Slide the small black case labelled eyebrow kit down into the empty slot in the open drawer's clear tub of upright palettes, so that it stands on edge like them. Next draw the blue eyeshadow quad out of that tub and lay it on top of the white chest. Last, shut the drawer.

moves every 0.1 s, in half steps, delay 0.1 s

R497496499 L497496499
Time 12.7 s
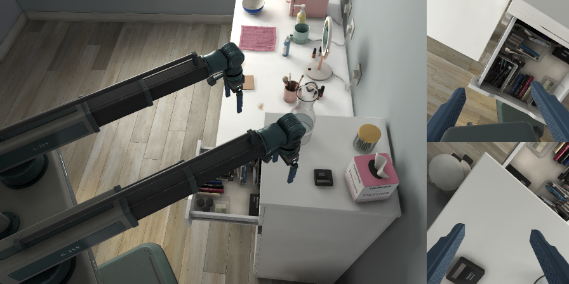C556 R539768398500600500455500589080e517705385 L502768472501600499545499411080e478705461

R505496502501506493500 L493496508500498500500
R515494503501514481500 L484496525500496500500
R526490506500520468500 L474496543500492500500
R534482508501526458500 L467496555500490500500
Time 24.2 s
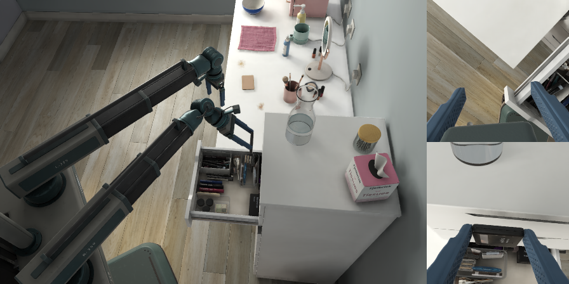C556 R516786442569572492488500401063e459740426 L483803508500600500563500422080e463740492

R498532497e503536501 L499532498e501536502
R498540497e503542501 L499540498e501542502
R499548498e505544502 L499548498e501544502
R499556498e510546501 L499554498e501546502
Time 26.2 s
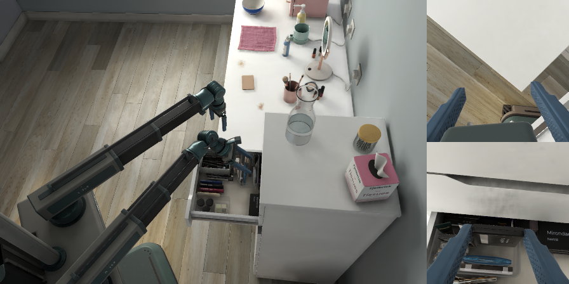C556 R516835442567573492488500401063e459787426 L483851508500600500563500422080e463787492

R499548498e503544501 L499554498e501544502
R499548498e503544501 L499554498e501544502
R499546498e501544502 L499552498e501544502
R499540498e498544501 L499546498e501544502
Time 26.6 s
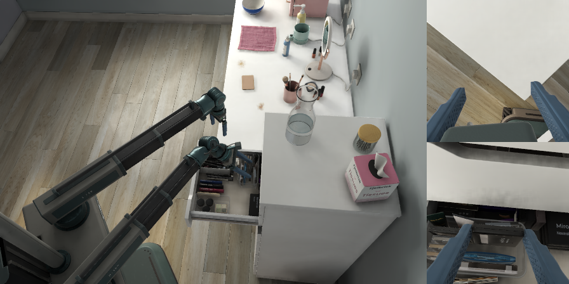C556 R516845442567574492488500401063e460797426 L483861508500600500563500422080e463797492

R499532498e496542500 L499536498e501542502
R497522499e497528502 L499524498e501528502
R497510499e500514500 L499510498e501514502
hold
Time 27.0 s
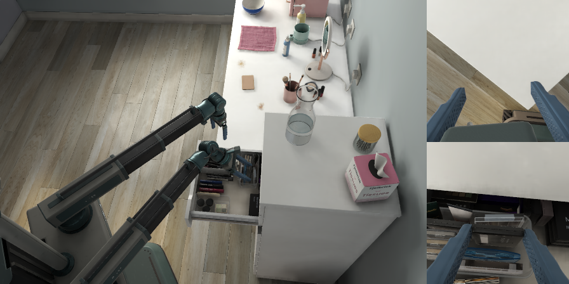C556 R516851442569572492488500401063e459805426 L483869508500600500563500422080e463805492

hold
R499496503
R499496507
hold
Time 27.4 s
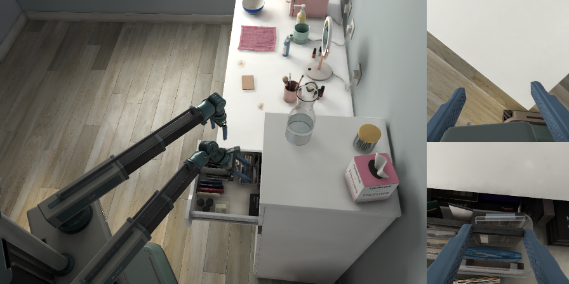C556 R516852442569572492488500401063e459806426 L483869508500600500563500422080e463806492

hold
R500496500
hold
R499496498
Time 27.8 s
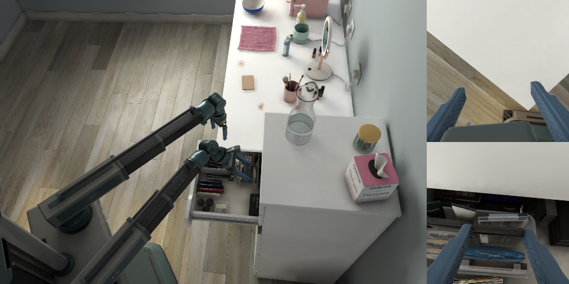C556 R516852443569572491488500401063e459806427 L483869508500600500563500422080e463806492

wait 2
R499498498 L499496498
R499500498 L499498498
R499502498 L499500498
R499504498 L499502498
R499504498 L499504498
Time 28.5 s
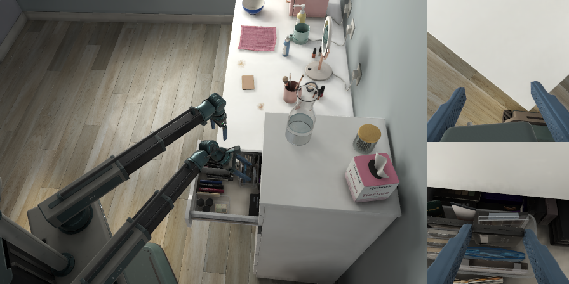C556 R516852443569572492488500401063e459807427 L483870508500600500563500422080e463807492

R499504498 L499504498
R499506498 L499504498
R499506498 L499504498
R499506498 L499506498
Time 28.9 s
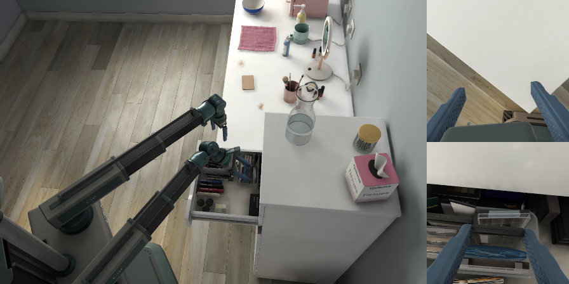C556 R516854443569572492488500401063e459808427 L483872508500600500563500422080e463808492

R499496498e501498502 L499494498e501498502
hold
hold
L499496498
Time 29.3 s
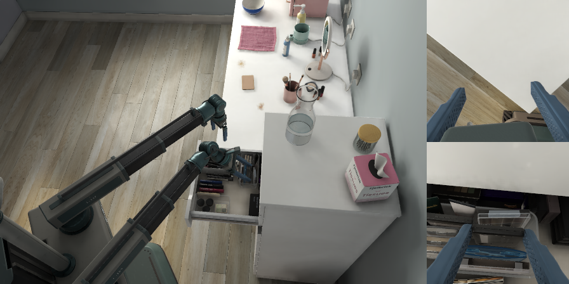C556 R516854443569572491488500401063e459808427 L483872508500600500563500422080e463808492

hold
R499496498500500500510
R499496498500500500505
hold
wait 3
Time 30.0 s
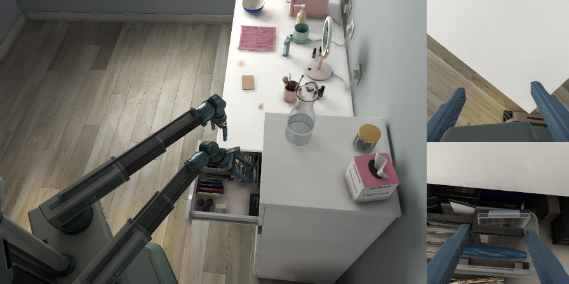C556 R516854443569572491488500401068e459808427 L483872508500600500563500422080e463808492

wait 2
R499494498 L499494498
R499486498e500490500 L499486498e501490502
R499472498e500474500 L499470498e501474502
R499454498e500462500 L499454498e501462502
R499442498e496454500 L499442498e501454502
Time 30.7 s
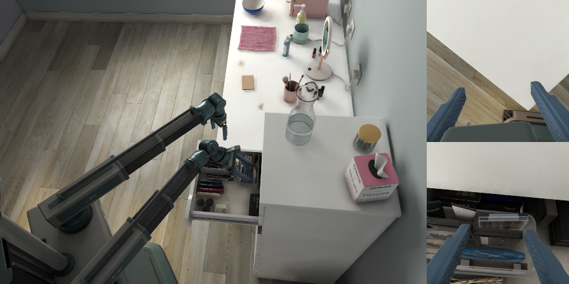C556 R516851443569572491488500401068e459806427 L483868508500600500563500422080e463806492

R499438498e494454501 L499436498e503454501
R499442498e496456500 L499438498e503456501
R499442498e497456499 L499436498e501456502
R499446498e500456500 L499438498e501456502
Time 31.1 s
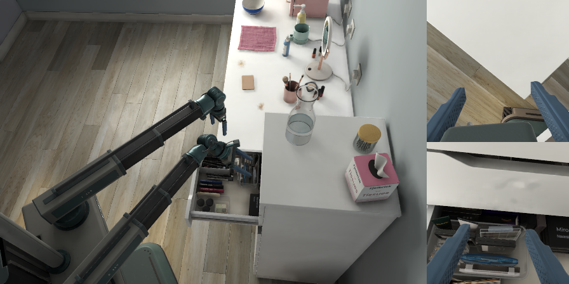C556 R516840443570571491488500401068e458796427 L483858508500600500563500422080e463796492

R499446498e500456500 L499438498e501456502
R499448498e502456499 L499442498e501456502
R499458498e506456499 L499450498e501456502
R499472498e506472499 L499466498e501472502
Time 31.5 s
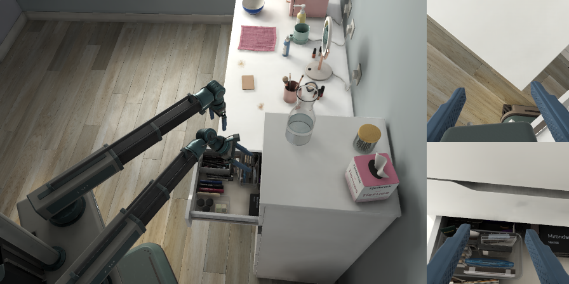C556 R516830443569571491488500401068e458786428 L483848508500600500563500422080e463786492

L499486498
R499498498
hold
hold
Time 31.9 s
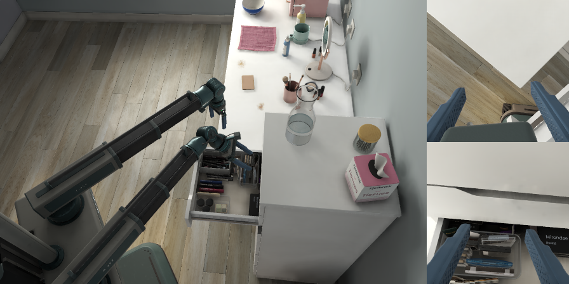C556 R516828443569572491488500401068e459782427 L483845508500600500563500422080e463782492

hold
R497494474 L511496487493518492460
R494494448501502497500 L524494473485540486460
R493492423501504497500 L533490461480560477460
R493490410502506495500 L540484452478572469500
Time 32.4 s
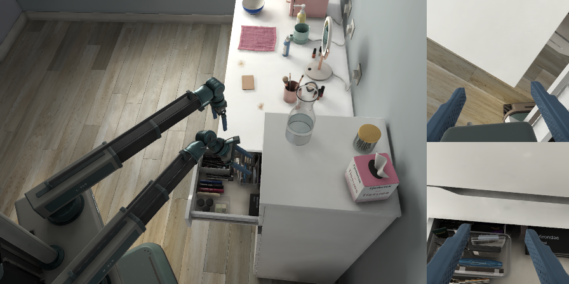C556 R516828436569572491487501401068e458782423 L486845504506600493547491412079e462782493

R491490404502506495500 L542480444479576466460
R490490405 L541478438484580468460
R488492406500504496500 L538478428489582469473
R485490405500504496500 L534482421495584471500
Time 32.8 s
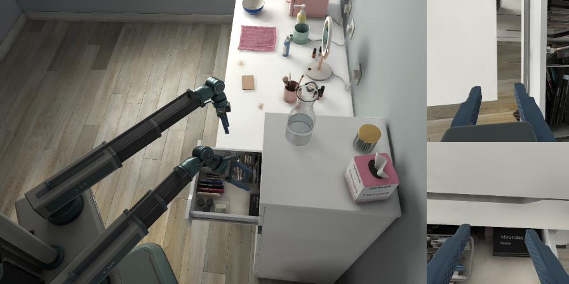C556 R514826416571570489484502401068e454782406 L495842492519594472488474404035e463782495

R484490406500504496500 L531484416497584474500
R483490404500504496500 L528486411499584478500
R482492407502504495500 L526490407499584478500
R482492407 L524492404502586478500
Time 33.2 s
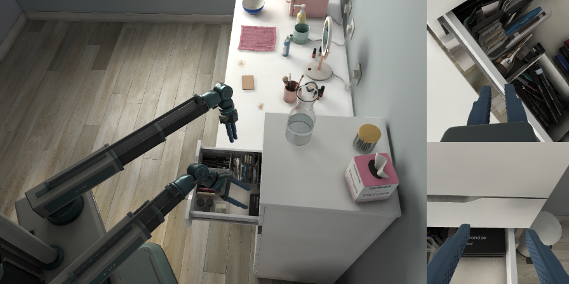C556 R511825396573567487481502402068e449782388 L501839474514590459431480431016e470782487

R485490405502504496500 L524496404504586479500
R491490404504506495500 L525500406509584479500
R499490404506510494500 L523514418521572484500
R507490407508512493500 L518524435535556489500
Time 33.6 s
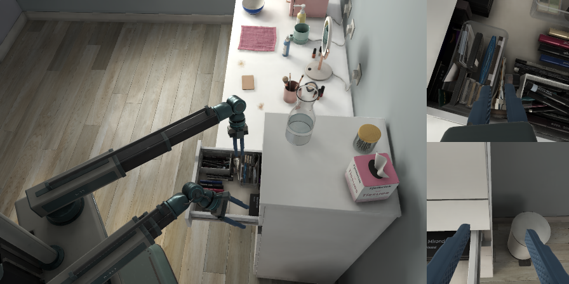C556 R509824376574566487478506403068e443782370 L507840455502591459401495484016e482782471

R517490408510516494500 L510524457544538493500
R523490411510518494500 L506518478548524496500
R521492428510514494500 L503508489541514495500
R516492447507510496500 L503502494530508497500
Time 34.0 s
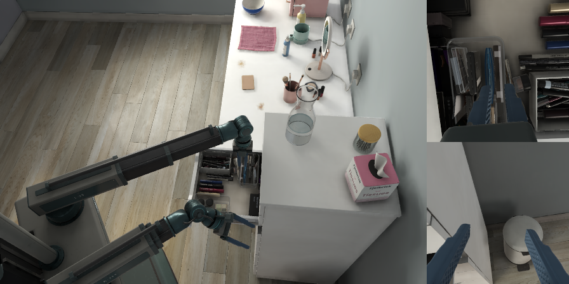C556 R513823358575564483467514407068e444782356 L509845446499599490400500509016e486782447

R508494473502506496500 L501498497515504498500
R502496492
hold
L497496499500500500500
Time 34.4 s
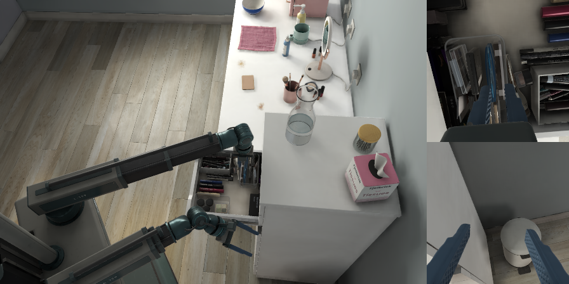C556 R515822352576563482464517408068e445782351 L510845446500600500401500512016e485782438

L499498498
R497508499e500510500 L499508498e502510499
R497522499e500526500 L498522501e500526500
R499534498e502536499 L498532501e500536500
R500532500e502536499 L497532499e500536500
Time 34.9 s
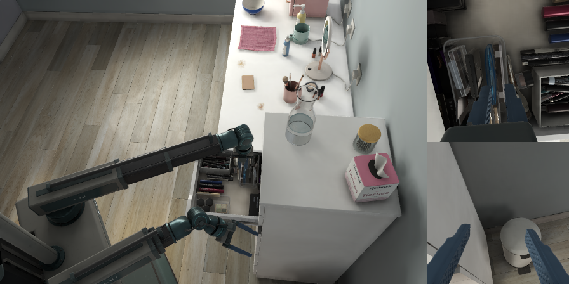C556 R514824352576563482464517408068e445785351 L510848446500600500401500512016e485785438

R498520501e500522500 L499520498e500522500
hold
hold
hold
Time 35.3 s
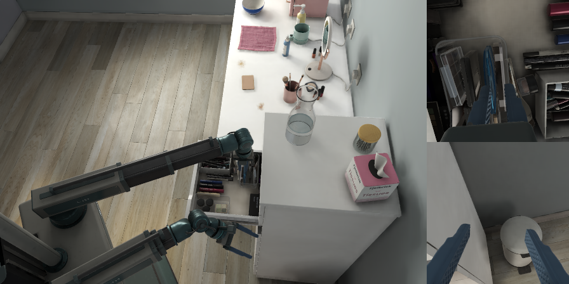C556 R514830353576563482464517408068e445790351 L510853446500600500401500512016e485790438

L502496496
L507496496
L510496494
L509496495
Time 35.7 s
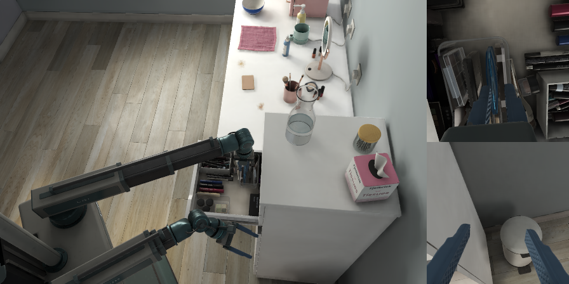C556 R514829353576563482464517408068e445790351 L510853445500600500401500512016e486790438

L504496495
hold
hold
hold
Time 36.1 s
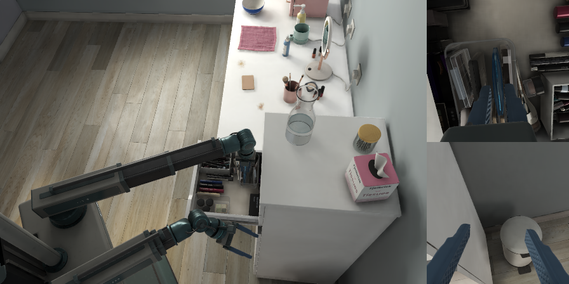C556 R514829353576563482464517408068e445790351 L512853445500600500401500512016e488790437

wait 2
R499498498
R499500498 L498498501
R497502499 L498502501
R497504499 L499504498
R497506499 L499504498
R500506500 L499504498
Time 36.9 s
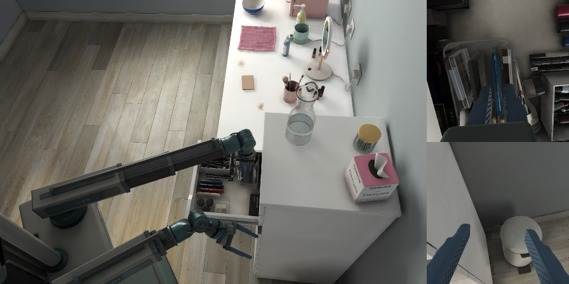C556 R514830352576563482464517408068e445791351 L512854445500600500401500512016e488791438

R498506501 L498504501
R497506499 L498504501
R500496500e500498500 L500496500e500498500
hold
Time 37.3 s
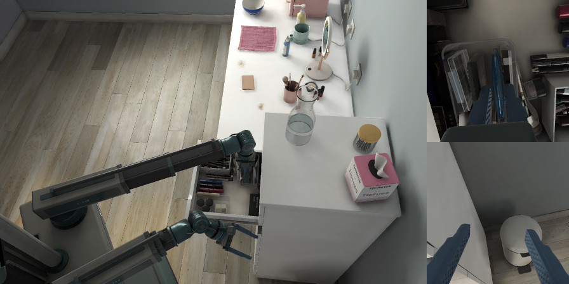C556 R514832352576563482464517408068e445792351 L512855445500600500401500512016e488792438

hold
hold
hold
L497496499500500500484
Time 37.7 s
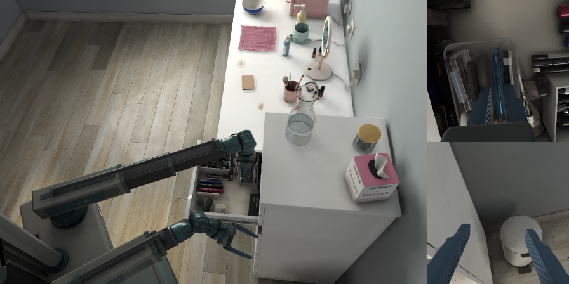C556 R515831353576563482464517408068e446792351 L512855445500600500401500512016e488792437

hold
hold
hold
hold
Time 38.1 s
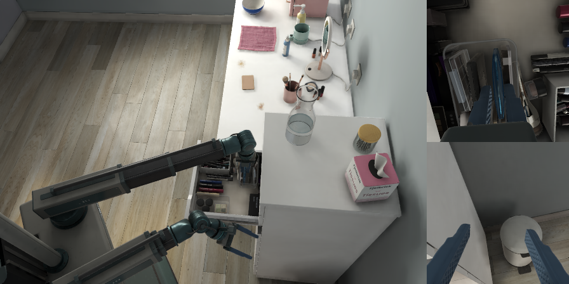C556 R515831353576563482464517408068e445792351 L512855445499600500401499512012e488792437

hold
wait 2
R497496499 L500494500
R497484499e500486500 L500484500e497486499
R497468499e500470500 L497468499e497470499
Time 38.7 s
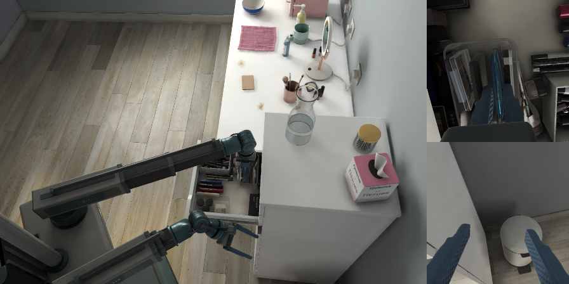C556 R515831353576563482464517408068e445792351 L512854445499600500401499512011e488792437

R497450499e498460501 L497450499e497460499
R497440499e497454502 L497440499e497454499
R500438500e497454502 L499436498e500454500
R500444500e500456500 L497438499e497456499
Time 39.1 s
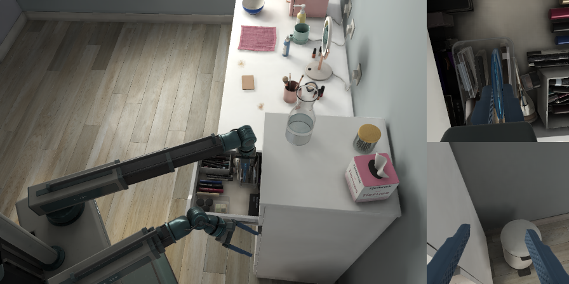C556 R514821353577561482465517408068e445784351 L512846445499600500401500512011e488784437

R497446499e500456500 L500438500e498456501
R497454499e502456499 L498444501e498456501
R497468499e506462499 L497460499e497462499
hold
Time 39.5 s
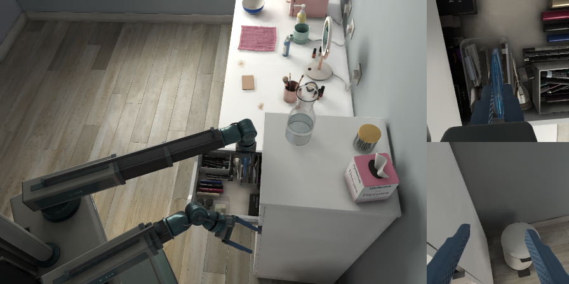C556 R515812353576562482464517408068e445774351 L512836445499600500401500512011e488774437

hold
L500498500
hold
hold
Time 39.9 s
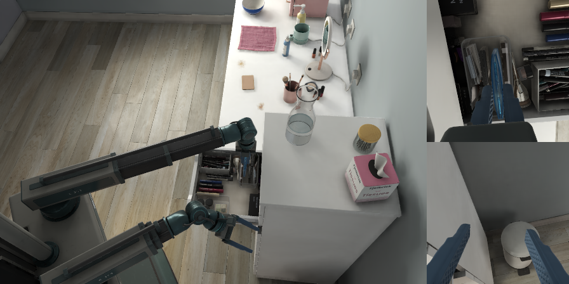C556 R515811353576563482464517408068e445772351 L512835445499600500401500512011e488772437

L497494499499498487500
L499492498498496471500
L496486498495494459500
L499476498494490453500
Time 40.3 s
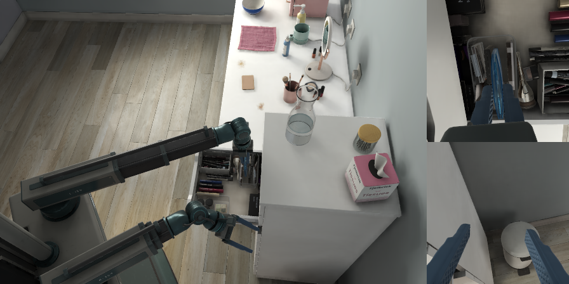C556 R515811353576563482464517408068e445772351 L512834444513599498401513510011e482772438

L495466496490480450500
L493456492483470450500
L488448486471458452500
L483442482458450457500
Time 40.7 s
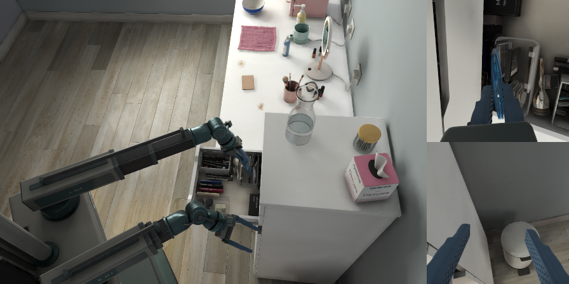C556 R514811353576563482464517408068e445772351 L511827443547588495412547490011e461772438

L481440479447446463500
L478442478439444470500
L477444476434446477500
L475444475429448480500
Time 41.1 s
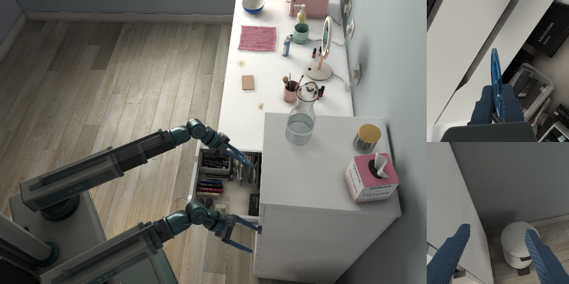C556 R515811353576563482464517408068e445772351 L507816439571569487439550438011e442772437

L476446474427452484500
L478446473424456488500
L481444474422460489500
L483442475421462490500
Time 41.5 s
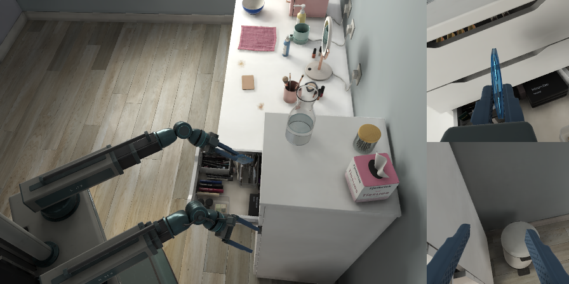C556 R515811353576563482464517408068e445772351 L503805434583552481471510405011e429772435

L492440474421464490500
L499440473419468491500
L512438473416470490500
L525436475416472490500
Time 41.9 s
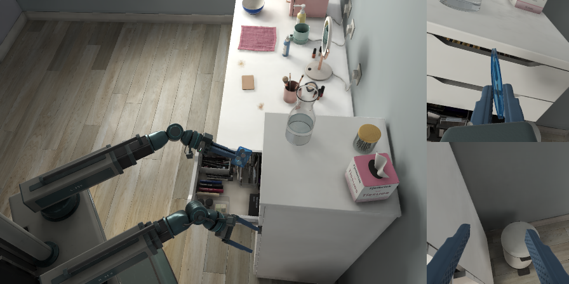C556 R515811353576563482464517408068e445772351 L502793429591533477495454411011e422772432

L546436476416472490500
L563436478415474488500
L577436477415476488500
L580442480418480489500
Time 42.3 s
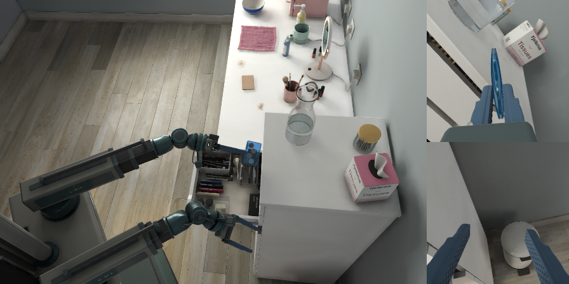C556 R515811353576563482464517408068e445772351 L513781424597513482504411455011e427772427

L566454486432486490500
L545466491450492494500
L520480495472496495500
hold
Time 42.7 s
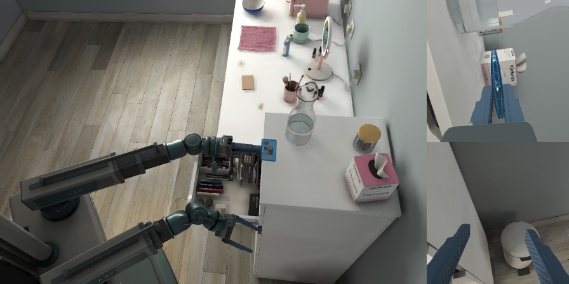C556 R515811353576563482464517408068e445772351 L526773421599501488501400499011e439772422

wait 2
L497496499
hold
R497500499 L497502499
R497514499e500516500 L497514499e500516500
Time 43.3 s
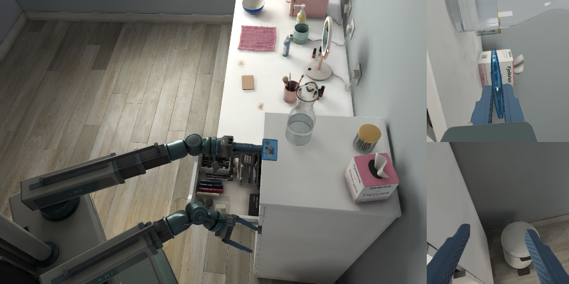C556 R515811353576563482464517408068e445772351 L526772421599500488500400500011e440772422

R500532500e503532501 L497530499e500532500
R500546500e504542500 L497544499e500542500
R497552499e504546500 L499552498e500546500
R497550499e502546499 L497550499e500546500
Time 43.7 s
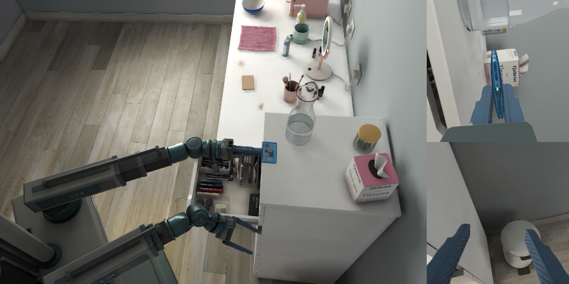C556 R515818353576563482464517408068e446778351 L526779421599501488501400500011e440778422

R497544499e500544500 L497542499e500544500
R497530499e498536501 L497528499e500536500
hold
hold
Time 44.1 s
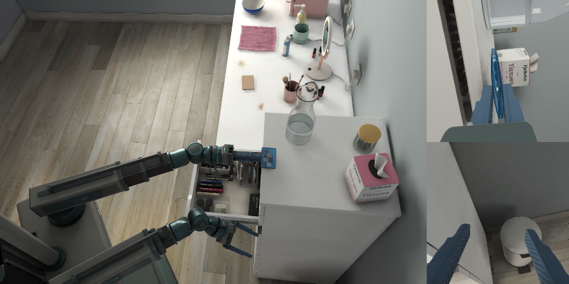C556 R514827352576563482464517408068e445787351 L526787421599499488499400501011e440787422

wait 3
L499508498
R500502500
R500498500 L500498500500500500500
hold
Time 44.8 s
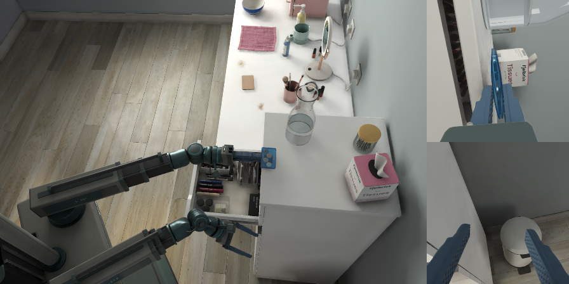C556 R514827352576563482464517408068e445788351 L526787421599498488499400501011e440788422

hold
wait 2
L493498499
L489498501
L488502500501500502500
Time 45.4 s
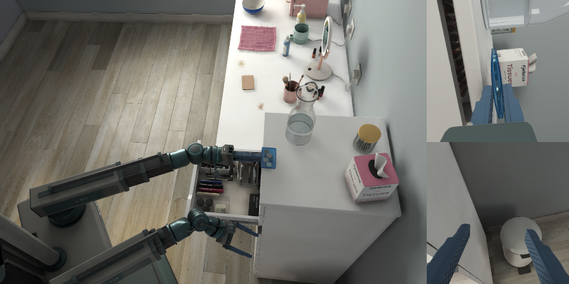C556 R515827353576563482464517408068e445788351 L526787421599498488499400501011e439788422

L491504500502500503500
L495502498
L497500499
hold
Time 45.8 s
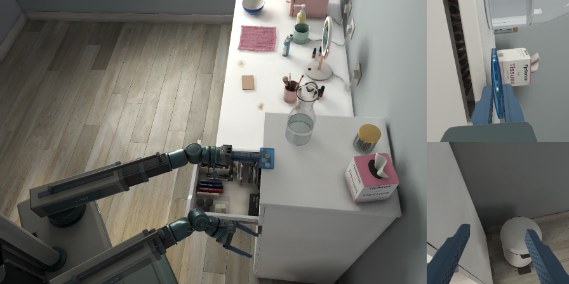C556 R515827353576563482464517408068e445788351 L524788422599500488500400500011e438788422

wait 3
L497496499
L496496498
hold
hold
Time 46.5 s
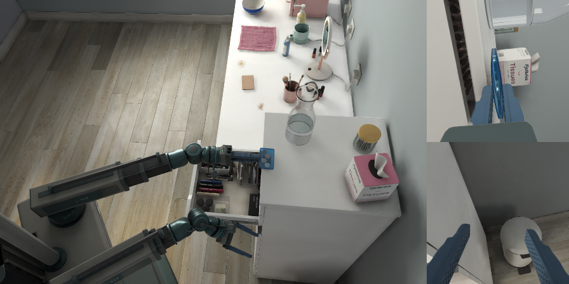C556 R515827353576563482464517408068e445788351 L524788421599500488500400500011e438788422

L497496499
hold
R497498499
R497500499 L497498499
R497502499 L497500499
R497504499 L497502499
R499504498 L497504499
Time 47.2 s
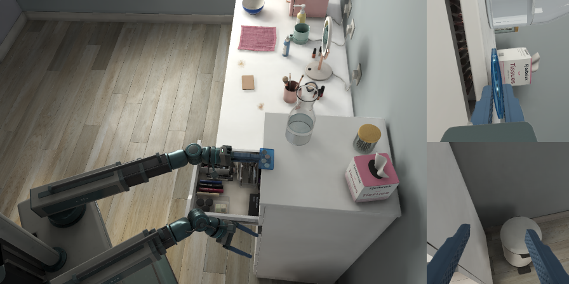C556 R514828353576563482464517408068e445788351 L524789421599500488500400500011e438788421

R500506500 L497506499
R498506501 L498506501
R497494499e500496500 L497496499e500496500
hold
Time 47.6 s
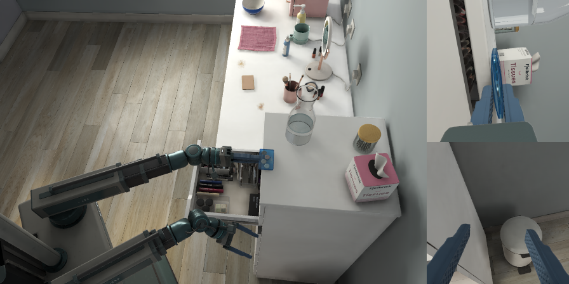C556 R514829353576563482464517408068e445790351 L524790421599499488499400500011e438790422

hold
hold
hold
L499496498500500500512
hold
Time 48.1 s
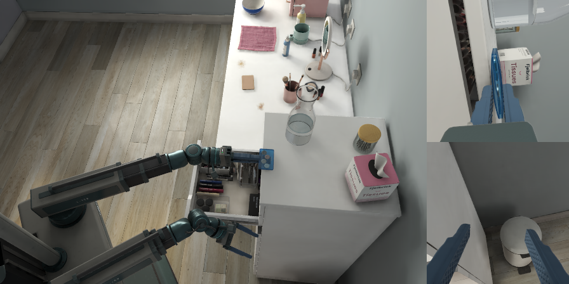C556 R514828352576563482464517408068e445789351 L524789421599500488500400500011e438789421

hold
hold
hold
hold
L487496501
